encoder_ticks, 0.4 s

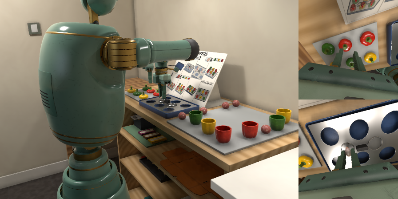R joints 99 4 -101 87 117 -95 117, 463 44 858, 0 0 -100, -9 -100 0, 17. L joints 90 47 -82 86 119 -110 36, 560 293 890, -1 1 -100, -62 -78 0, 31. Torso joints 262. Base. Camera -380 -1092 1244, 53 80 -27, 82 -57 -6
3171,2089,902,3033,3379,969,3380,17,3077,2582,1118,3031,3397,792,2459,31,262,0,0,2048

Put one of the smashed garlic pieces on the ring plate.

3156,2085,896,3023,3361,980,3379,15,3077,2582,1118,3031,3397,793,2459,31,262,0,0,2048
